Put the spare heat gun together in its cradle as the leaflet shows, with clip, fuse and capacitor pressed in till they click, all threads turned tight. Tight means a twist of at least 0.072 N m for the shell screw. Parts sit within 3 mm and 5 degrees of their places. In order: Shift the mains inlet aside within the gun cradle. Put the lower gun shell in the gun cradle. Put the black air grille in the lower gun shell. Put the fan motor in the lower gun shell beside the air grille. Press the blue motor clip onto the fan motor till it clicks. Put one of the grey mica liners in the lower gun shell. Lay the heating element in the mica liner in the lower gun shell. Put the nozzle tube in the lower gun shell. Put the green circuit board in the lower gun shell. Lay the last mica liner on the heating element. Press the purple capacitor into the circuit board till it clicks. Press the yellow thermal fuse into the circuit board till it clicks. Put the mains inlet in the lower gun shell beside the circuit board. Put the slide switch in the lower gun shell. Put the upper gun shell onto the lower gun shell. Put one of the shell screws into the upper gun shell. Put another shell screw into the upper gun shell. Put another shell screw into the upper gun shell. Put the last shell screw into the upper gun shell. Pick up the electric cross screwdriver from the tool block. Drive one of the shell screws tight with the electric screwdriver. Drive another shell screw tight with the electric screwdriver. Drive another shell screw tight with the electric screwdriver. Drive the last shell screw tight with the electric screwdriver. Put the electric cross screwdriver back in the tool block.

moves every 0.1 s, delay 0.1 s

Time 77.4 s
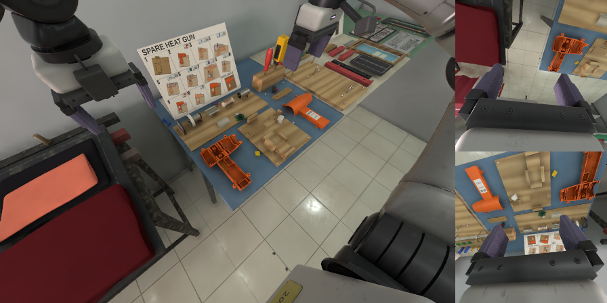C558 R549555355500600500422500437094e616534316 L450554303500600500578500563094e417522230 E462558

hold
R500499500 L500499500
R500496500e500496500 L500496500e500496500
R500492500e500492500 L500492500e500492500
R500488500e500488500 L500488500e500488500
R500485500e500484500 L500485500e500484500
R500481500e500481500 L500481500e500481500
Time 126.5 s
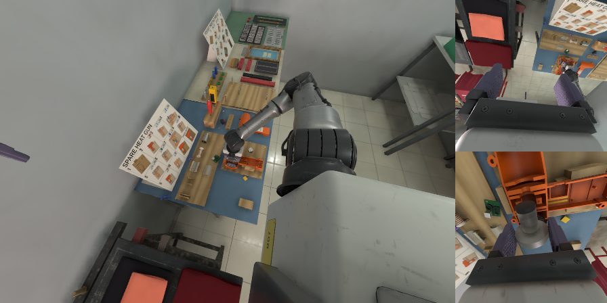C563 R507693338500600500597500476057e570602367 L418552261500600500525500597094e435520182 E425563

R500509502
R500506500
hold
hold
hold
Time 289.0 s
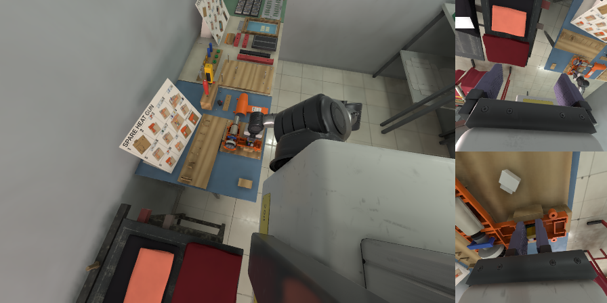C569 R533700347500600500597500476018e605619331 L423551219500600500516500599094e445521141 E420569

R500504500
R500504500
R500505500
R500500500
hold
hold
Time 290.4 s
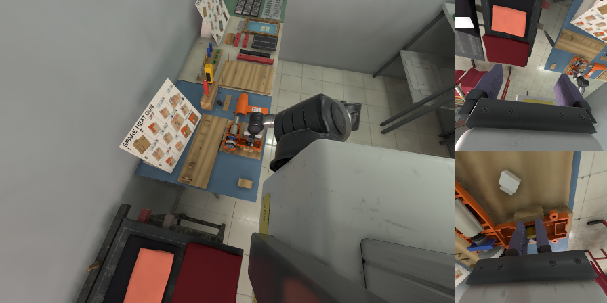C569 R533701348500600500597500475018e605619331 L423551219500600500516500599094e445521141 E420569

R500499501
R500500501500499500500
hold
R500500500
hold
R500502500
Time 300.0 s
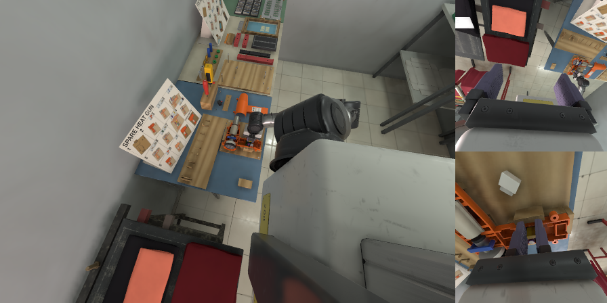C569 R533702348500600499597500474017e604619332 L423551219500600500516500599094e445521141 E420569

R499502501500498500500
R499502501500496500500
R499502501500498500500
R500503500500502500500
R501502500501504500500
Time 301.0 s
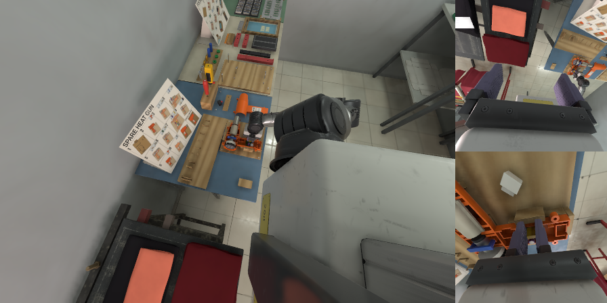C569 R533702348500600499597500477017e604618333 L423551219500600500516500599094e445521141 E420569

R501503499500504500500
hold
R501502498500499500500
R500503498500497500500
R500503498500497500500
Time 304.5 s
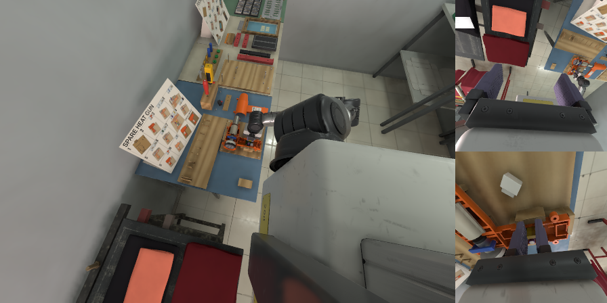C569 R533702349500600499597500474017e604618334 L423551219500600500516500599094e445521141 E420569

R503503499501496500500
R503503498500498500500
R503503497500502499500
R503503496500504499500
hold
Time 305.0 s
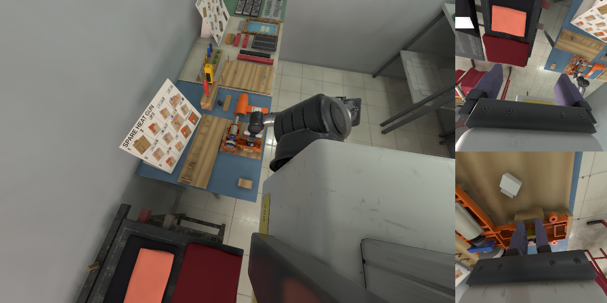C569 R534702348500600500597500475017e605617334 L423551219500600500516500599094e445521141 E420569

R502503496500498500500
R501503495500496500500
R500503496
R500503497499502500500
R500503497499504500500
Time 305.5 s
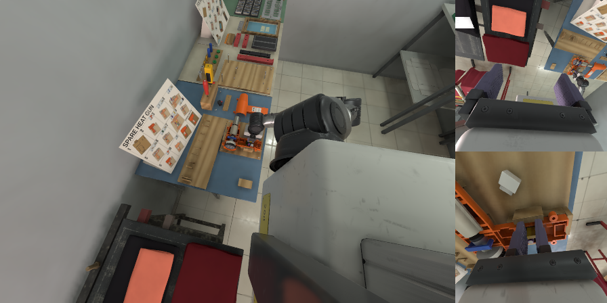C569 R534702348500600500597500477017e605617334 L423551219500600500516500599094e445521141 E420569

R499503498
R497503498500499500500
R497503498500497500500
R496503498
R497502499
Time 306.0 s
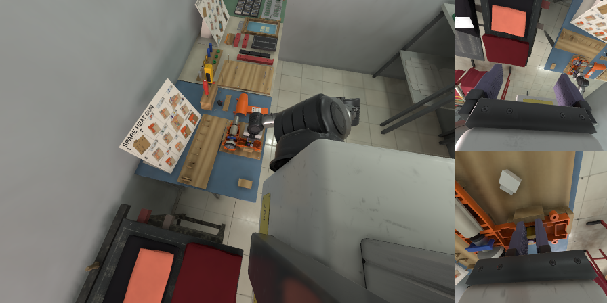C569 R533702347500600500597500477017e604618334 L423551219500600500516500599094e445521141 E420569

R497502500500503501500
R497503501500504501500
R498503502500501500500
R498502503500497500500
R498502504
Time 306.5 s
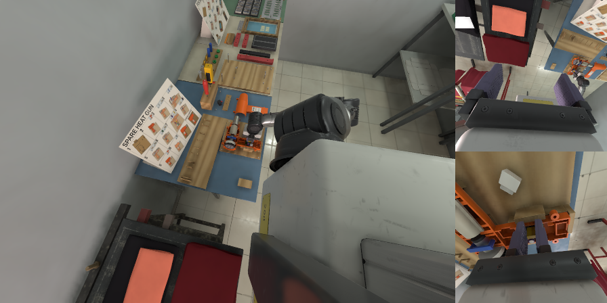C569 R533702348500600499597499475017e604618334 L423551219500600500516500599094e445521141 E420569

R498502504
R498502504501502501500
R499502505501504501500
R498501505501502501500
R498502503501498500500
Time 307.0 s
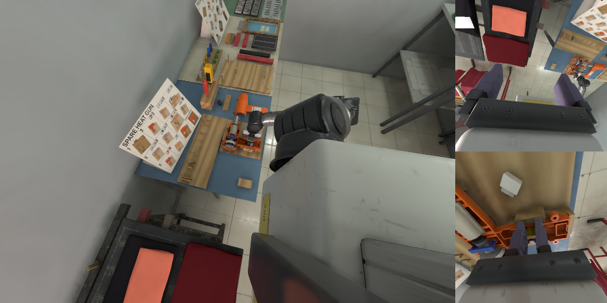C569 R533702349500600498597499474017e604618335 L423551219500600500516500599094e445521141 E420569

R498502503501497500500
R499502502
R499502501501502501500
R500502501501504501500
R501502500
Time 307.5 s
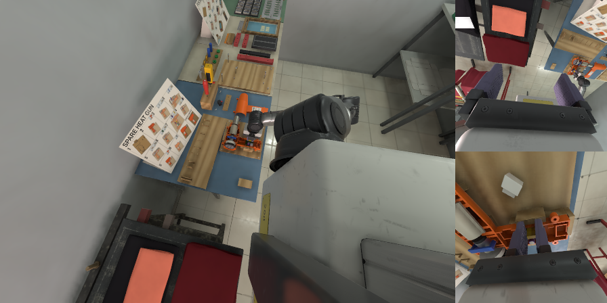C569 R533702349500600499597500475017e604617336 L423551219500600500516500599094e445521141 E420569

R501502500501499500500
R502502499501496500500
R503502498
R503502498500501500500
R503503497500504500500
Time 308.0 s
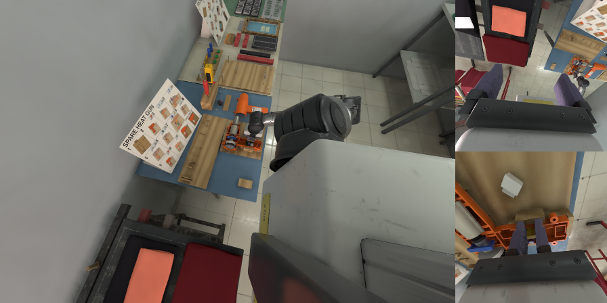C569 R534702349499600500597501477017e604617335 L423551219500600500516500599094e445521141 E420569

R502503497
R501503496499499499500
R501503495499496499500
R500503496
R500503496500500500500
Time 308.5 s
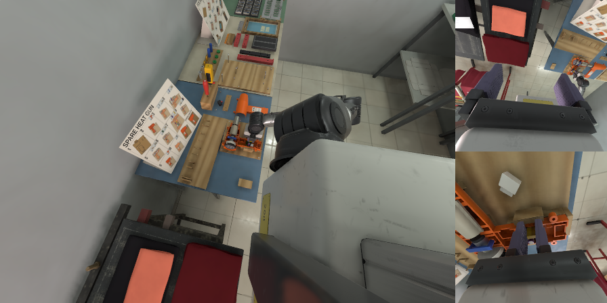C569 R534702348500600500597500477017e605617335 L423551219500600500516500599094e445521141 E420569

R499503497500503500500
R499503498500504500500
R498502499500501500500
R498502499499498500500
hold
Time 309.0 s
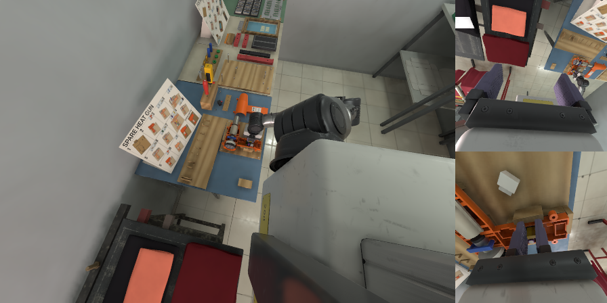C569 R533701347500600500597500475017e604617334 L423551219500600500516500599094e445521141 E420569

hold
R500502500
R500501501499500500500
R500500501498500500500
R500499502498499501500
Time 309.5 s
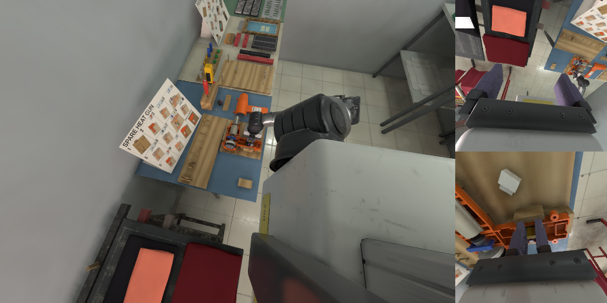C569 R533702348500600498597499476017e604617335 L423551219500600500516500599094e445521141 E420569

R500499502498499501500
hold
hold
hold
R500501500
R500503500
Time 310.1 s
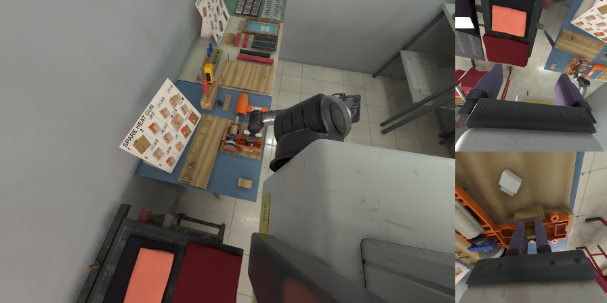C569 R533701348499600496597500477017e604616336 L423551219500600500516500599094e445521141 E420569

R499504500
R500505500
hold
R499500499500500500500
R500500500
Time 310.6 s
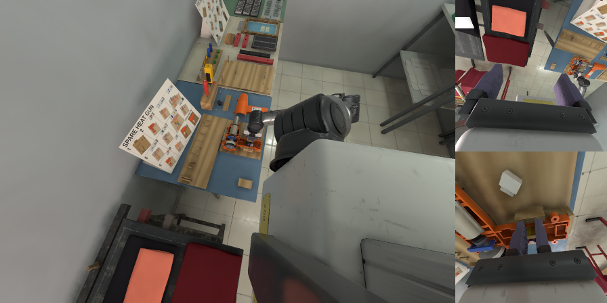C569 R533702348499600495597500477017e604616336 L423551219500600500516500599094e445521141 E420569

hold
hold
hold
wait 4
R500500500501500499500
R499499500502500499500
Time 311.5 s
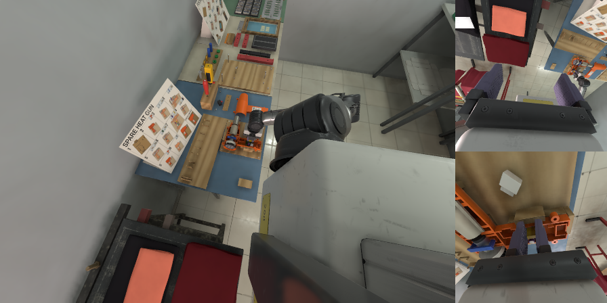C569 R533702348499600495597500477017e604616337 L423551219500600500516500599094e445521141 E420569

R499500500
hold
R501502500
R500503500
hold
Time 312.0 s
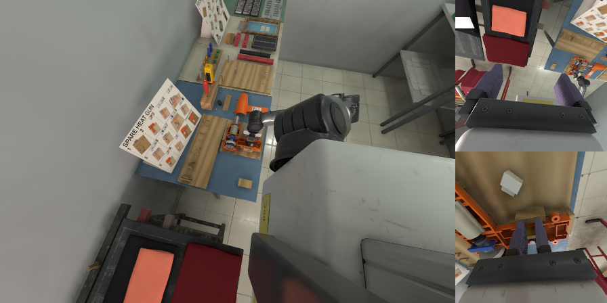C569 R533702348500600497597500477017e604616337 L423551219500600500516500599094e445521141 E420569

R500500500
hold
hold
hold
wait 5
R501500499
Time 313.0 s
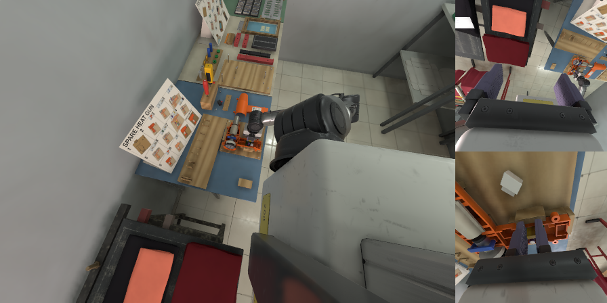C569 R533702348500600497597499477017e603616337 L423551219500600500516500599094e445521141 E420569

hold
R500500499
hold
R499502500
R500503500
R500500500
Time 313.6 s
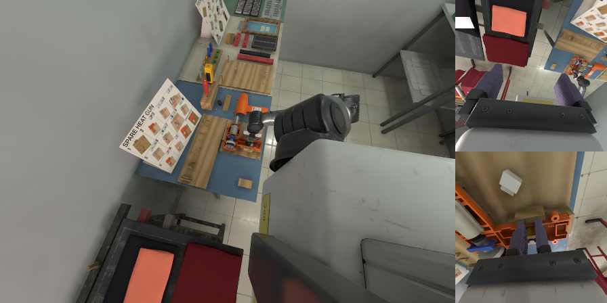C569 R533702348500600497597499477017e603616337 L423551219500600500516500599094e445521141 E420569

hold
hold
hold
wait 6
R501499500
hold
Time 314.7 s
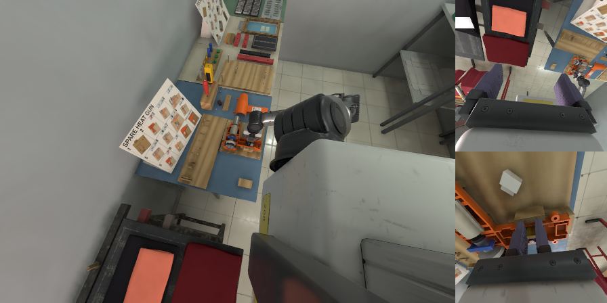C569 R533701348500600497597499477017e604616337 L423551219500600500516500599094e445521141 E420569

R500501500
R500502500
R500503500
hold
R500500500
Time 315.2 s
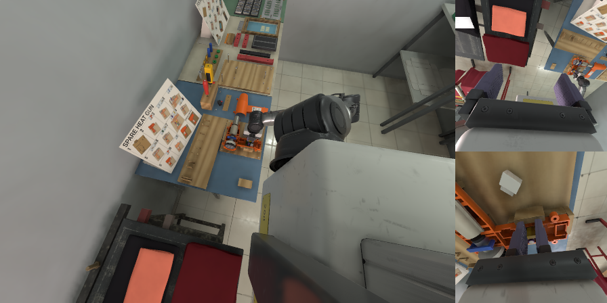C569 R533702348500600497597500477017e604616337 L423551219500600500516500599094e445521141 E420569

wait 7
R500500500
hold
R499499500
R499500500
hold
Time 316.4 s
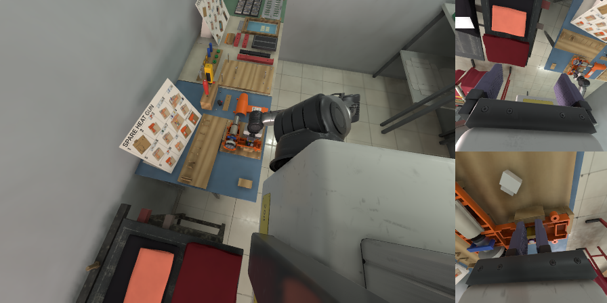C569 R533701348500600497597499477017e604616337 L423551219500600500516500599094e445521141 E420569

R500502500
R500503500
hold
R500500500
hold
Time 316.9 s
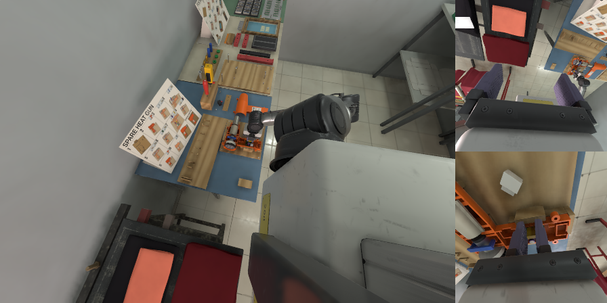C569 R533702348500600497597499477017e603616337 L423551219500600500516500599094e445521141 E420569

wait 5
R500500500
hold
R501500500
hold
R501500501
hold
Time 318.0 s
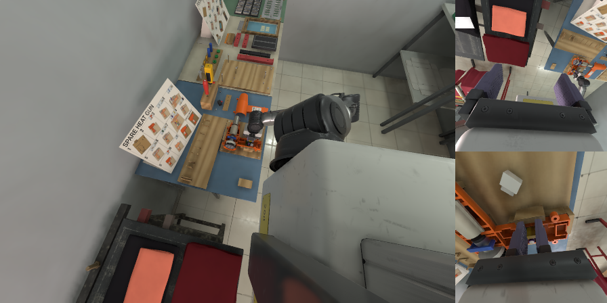C569 R533702348500600497597499477017e604616337 L423551219500600500516500599094e445521141 E420569

R500502500
R500503500
R500500500
hold
hold
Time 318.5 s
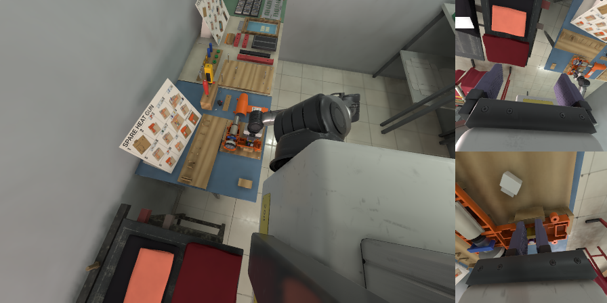C569 R533702348500600497597499477017e604616337 L423551219500600500516500599094e445521141 E420569

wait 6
R499500499
R498499498
hold
hold
R500502500
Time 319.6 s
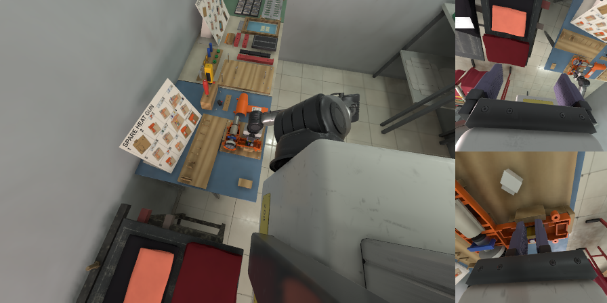C569 R533701348500600497597499477017e603616337 L423551219500600500516500599094e445521141 E420569

R500504500
hold
R500500500
hold
hold
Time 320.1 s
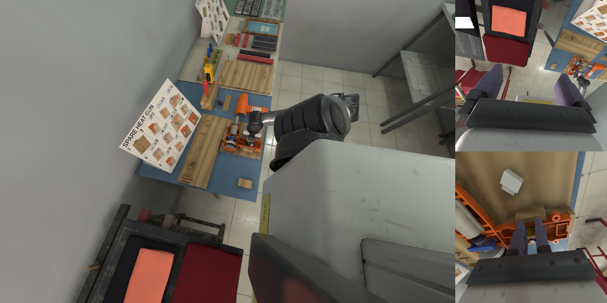C569 R533702348500600497597499477017e603616337 L423551219500600500516500599094e445521141 E420569

hold
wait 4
R501499500
R501499501
hold
hold
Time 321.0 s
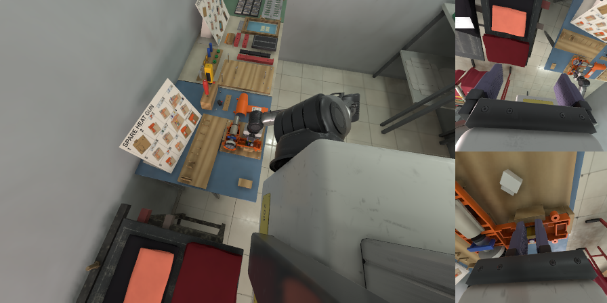C569 R533701348500600497597499477017e603616337 L423551219500600500516500599094e445521141 E420569

R500502500
R500503500
R500503500
R500500500
hold
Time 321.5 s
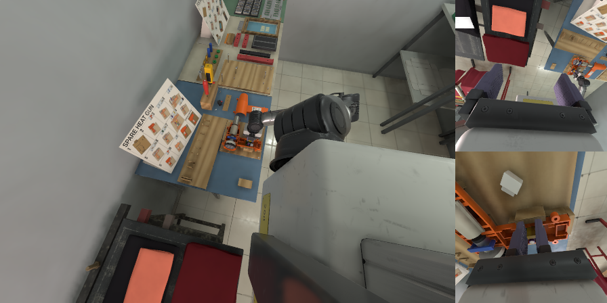C569 R533702348500600497597499477017e603616337 L423551219500600500516500599094e445521141 E420569

hold
hold
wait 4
R500499499
hold
R501500499
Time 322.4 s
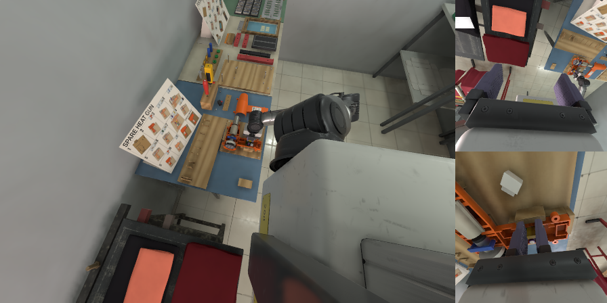C569 R533701348500600497597499477017e603616337 L423551219500600500516500599094e445521141 E420569

hold
R500501499
R500503500
R500503500
R500500500
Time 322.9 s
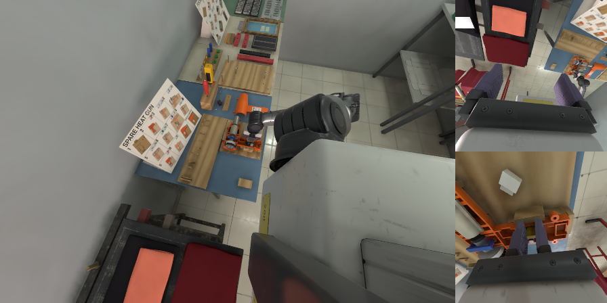C569 R533702348500600497597499477017e603616337 L423551219500600500516500599094e445521141 E420569

hold
hold
hold
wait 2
R500499501
R500498501
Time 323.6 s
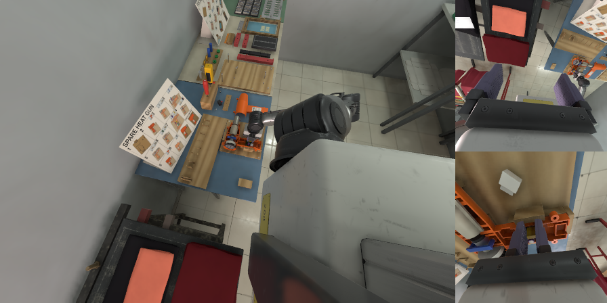C569 R533702348500600497597499477017e604616337 L423551219500600500516500599094e445521141 E420569

R500498501
hold
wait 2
R499501500
R499503500
R500504500
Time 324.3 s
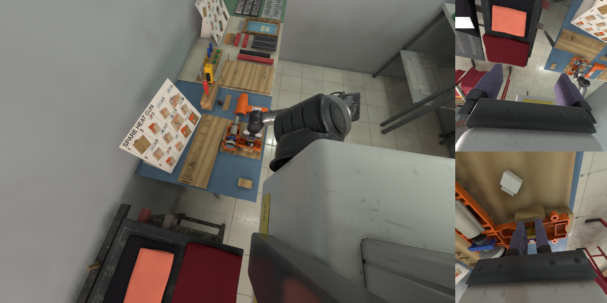C569 R533701348500600497597499477017e603615338 L423551219500600500516500599094e445521141 E420569

R501504499
R501504499
R501505499
hold
R500500499
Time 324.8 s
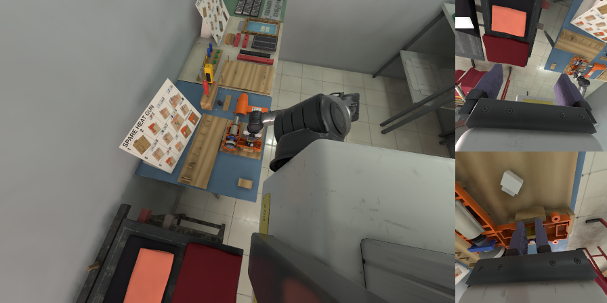C569 R533702348500600497597500477017e603616337 L423551219500600500516500599094e445521141 E420569

hold
hold
hold
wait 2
R501499499499500500500
R501498499
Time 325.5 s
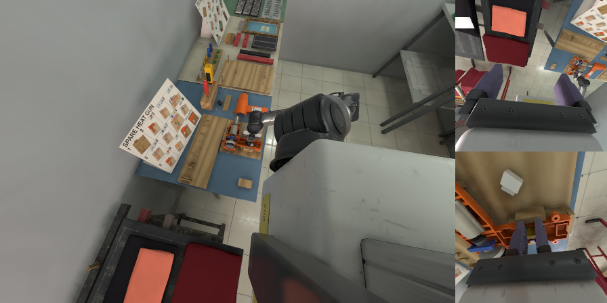C569 R533702348500600497597499477017e603616338 L423551219500600500516500599094e445521141 E420569

R501498499499499500500
R500499498498499500500
hold
hold
hold
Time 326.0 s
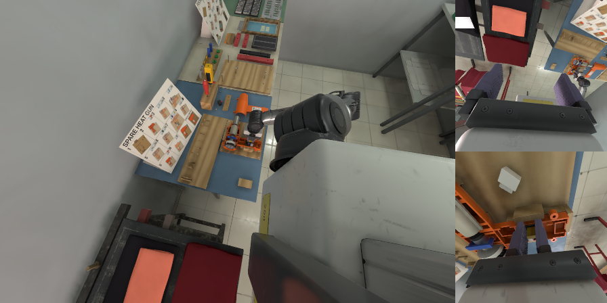C569 R533701347500600494597499478017e603615338 L423551219500600500516500599094e445521141 E420569

R500502500
R500503500
R500504500
R500504500
R500503500
R500502500
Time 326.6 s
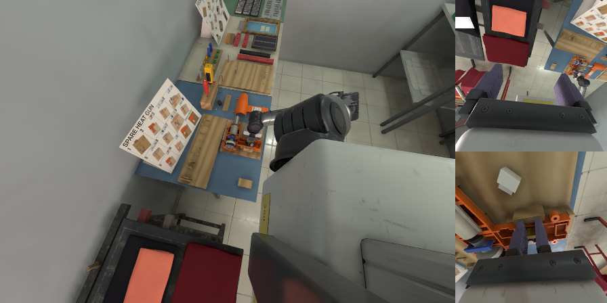C569 R533702347500600494597499478017e603616338 L423551219500600500516500599094e445521141 E420569

hold
hold
R500503500
R500505500
R500506500
R500507500
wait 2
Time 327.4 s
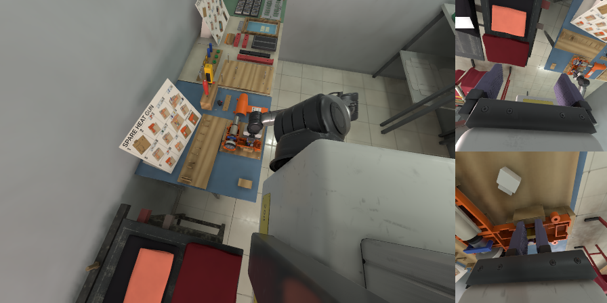C569 R533703347500600494598499478017e603616338 L423551219500600500516500599094e445521141 E420569

R500505500
R500502500
hold
R500502500
hold
hold
R500500500
R500499500
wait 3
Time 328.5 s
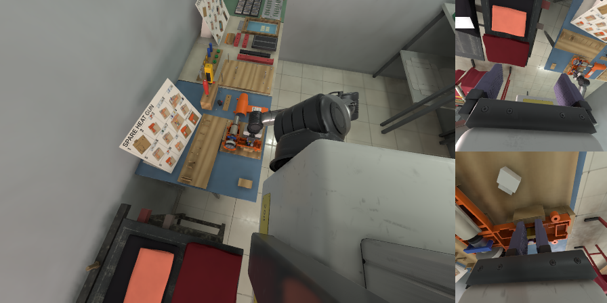C569 R533702347500600495597499478017e603615338 L423551219500600500516500599094e445521141 E420569

R500499500
R500498500
hold
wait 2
R500502500
R500503500
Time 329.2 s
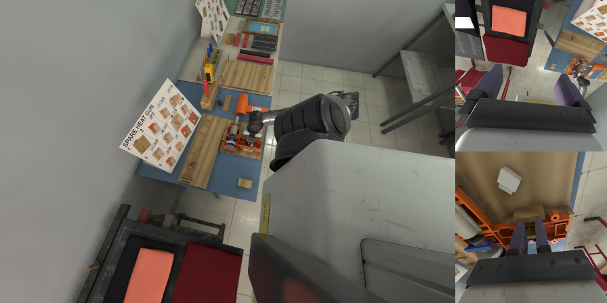C569 R533702347500600495597499478017e603615339 L423551219500600500516500599094e445521141 E420569

hold
R500501500500500500510
R500500500500500500507
hold
hold
hold
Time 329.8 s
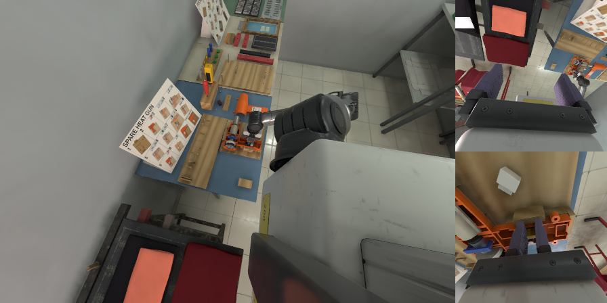C569 R533703347500600494597499478021e603616338 L423551219500600500516500599094e445521141 E420569

hold
hold
R501499500
R500498500
R500498500
hold
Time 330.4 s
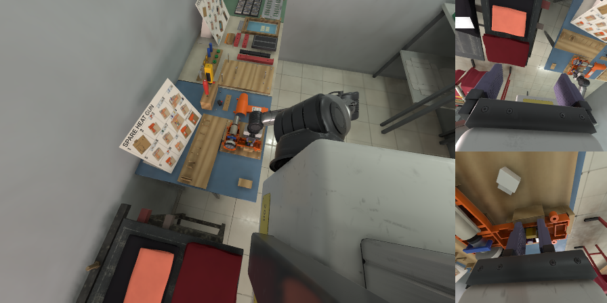C569 R533702347500600494597499478024e603615339 L423551219500600500516500599094e445521141 E420569

hold
R500500500500500500476
hold
hold
hold
hold
